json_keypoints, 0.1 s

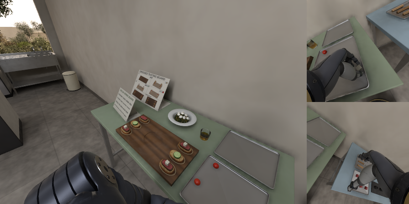R 500 -261 313, 0 0 -100, 100 0 0, 96, tips 15 -12 123, 21 106 124, 4 106 125, -13 107 122, -28 104 102. L 430 -55 22, 3 -26 -96, -99 -14 0, 10, tips 15 -30 125, 15 -66 125, 6 -44 74, -10 -40 65, -22 -39 59. Base. Camera 107 70 619, 54 67 -51, 78 -63 0
{"right": {"points": [500.4, -260.7, 433.1, 442.2, -260.7, 313.2, 558.2, -260.8, 313.0], "thumb": [15.0, -12.1, 123.1], "index": [21.1, 105.7, 124.2], "middle": [4.0, 106.3, 125.3], "ring": [-12.5, 106.7, 121.6], "little": [-28.1, 104.4, 102.2]}, "left": {"points": [425.4, -23.4, 138.0, 414.8, -56.7, 22.2, 444.3, -52.5, 22.1], "thumb": [15.0, -29.9, 124.6], "index": [15.1, -65.6, 125.5], "middle": [6.4, -43.6, 73.5], "ring": [-10.0, -40.0, 65.5], "little": [-21.7, -39.3, 59.0]}, "base": [0.0, 0.0, 0.000]}

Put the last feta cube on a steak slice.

{"right": {"points": [500.8, -260.3, 433.0, 442.6, -260.4, 313.1, 558.6, -260.4, 312.9], "thumb": [14.9, -12.0, 123.1]}, "left": {"points": [425.6, -23.1, 138.2, 418.0, -56.1, 22.5, 441.7, -52.8, 22.4], "thumb": [15.0, -34.9, 124.6], "index": [15.1, -60.6, 125.5], "middle": [6.4, -43.8, 74.1], "ring": [-10.0, -40.1, 65.7], "little": [-21.5, -39.3, 59.3]}, "base": [-0.1, 0.1, 0.000]}
